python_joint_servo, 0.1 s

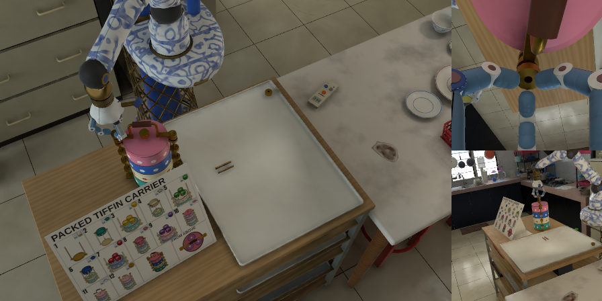R joints 22 29 -30 88 15 67 -8, 420 -332 258, 0 0 -100, 70 -72 0, 17, tips 0 -16 133, 14 9 133, -14 8 133. Torso joints 581. Base. Camera 1308 -420 1419, -49 25 -84, 46 89 -1
arm.servo_j([0.380, 0.500, -0.515, 1.535, 0.264, 1.178, -0.147])
arm.gripper.move(0.017)
arm.move_thumb(0.000, -0.016, 0.133)
arm.move_index(0.014, 0.009, 0.133)
arm.move_middle(-0.014, 0.008, 0.133)
torso.move(0.581)
base.move(0.000, 0.000, 0.000)

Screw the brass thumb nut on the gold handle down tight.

arm.servo_j([0.456, 0.480, -0.407, 1.538, 0.212, 1.164, -0.587])
arm.gripper.move(0.016)
arm.move_thumb(0.000, -0.016, 0.132)
arm.move_index(0.014, 0.008, 0.133)
arm.move_middle(-0.014, 0.009, 0.133)
